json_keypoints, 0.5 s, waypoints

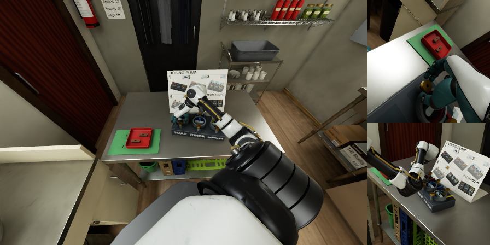R 430 -348 104, 1 0 -100, 40 92 0, 32, tips 15 23 124, 23 70 126, 6 71 125, -10 40 66, -21 39 59. Base. Head -40 50. Camera 50 -55 682, 49 -41 -77, -64 -77 0
{"arm": {"points": [428.9, -347.2, 224.4, 419.2, -371.6, 104.4, 440.2, -323.7, 104.3], "thumb": [14.6, 23.0, 124.2], "index": [23.5, 69.9, 125.5], "middle": [6.3, 70.8, 125.4], "ring": [-10.2, 40.1, 65.8], "little": [-21.4, 38.7, 59.0]}, "base": [0.0, 0.0, 0.000], "head": [-0.698, 0.872]}

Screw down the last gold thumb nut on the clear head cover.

{"arm": {"points": [429.8, -347.9, 225.6, 432.4, -373.4, 105.5, 428.9, -321.3, 105.7], "thumb": [14.7, 22.8, 124.2], "index": [23.5, 70.4, 125.6], "middle": [6.3, 70.8, 125.5], "ring": [-10.3, 40.4, 65.4], "little": [-21.4, 38.9, 58.5]}, "base": [0.0, -0.1, 0.000]}
